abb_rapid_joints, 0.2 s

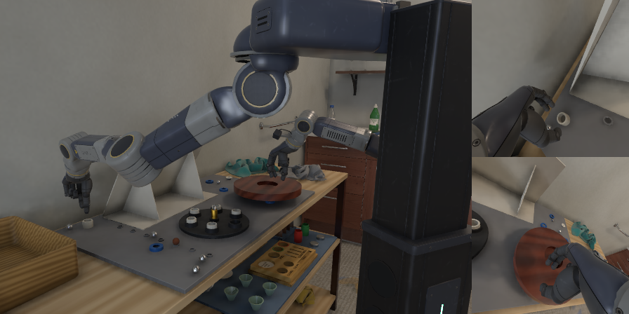R joints 36 50 -73 93 28 -74 35, 557 -106 134, 1 1 -100, 98 17 1, 37, tips 15 21 124, 24 73 125, 6 73 125, -10 40 66, -21 39 59. L joints 55 63 -55 35 64 -52 -27, 609 548 84, -1 -1 -100, -100 -9 1, 42, tips 15 -18 124, 24 -76 125, 7 -75 125, -10 -40 66, -21 -39 60. Torso joints 651. Base. Camera -508 521 455, 90 -39 -20, -39 -92 1
T_ROB_R: MoveAbsJ [35.8,49.6,-72.7,92.8,27.6,-73.6,35.4], vmax, fine, tool0;
T_ROB_R: g_MoveTo 37.0;
T_ROB_R: Set_thumb [15.2,21.0,124.1];
T_ROB_R: Set_index [23.9,72.9,125.1];
T_ROB_R: Set_middle [5.8,73.1,125.4];
T_ROB_R: Set_ring [-9.8,40.0,66.0];
T_ROB_R: Set_little [-21.5,39.5,59.2];
T_ROB_L: MoveAbsJ [54.9,62.9,-55.5,35.4,63.8,-52.0,-27.2], vmax, fine, tool0;
T_ROB_L: g_MoveTo 42.4;
T_ROB_L: Set_thumb [15.3,-18.2,124.0];
T_ROB_L: Set_index [24.0,-75.7,125.1];
T_ROB_L: Set_middle [6.6,-75.5,125.1];
T_ROB_L: Set_ring [-10.0,-40.2,66.0];
T_ROB_L: Set_little [-21.4,-39.0,59.6];
Set_torso [650.7];
Set_base [0.0,0.0,0.0];

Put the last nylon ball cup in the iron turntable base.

T_ROB_R: MoveAbsJ [35.8,49.6,-72.7,92.8,27.7,-73.7,35.5], vmax, fine, tool0;
T_ROB_R: Set_thumb [15.3,20.8,124.1];
T_ROB_R: Set_middle [5.8,73.8,125.3];
T_ROB_R: Set_ring [-9.9,40.0,66.1];
T_ROB_R: Set_little [-21.4,39.7,59.2];
T_ROB_L: MoveAbsJ [52.6,62.1,-54.4,30.2,65.0,-48.4,-31.2], vmax, fine, tool0;
T_ROB_L: g_MoveTo 42.3;
T_ROB_L: Set_thumb [15.4,-18.0,123.9];
T_ROB_L: Set_index [24.0,-75.8,125.1];
T_ROB_L: Set_ring [-10.0,-40.2,66.1];
T_ROB_L: Set_little [-20.8,-39.2,58.8];
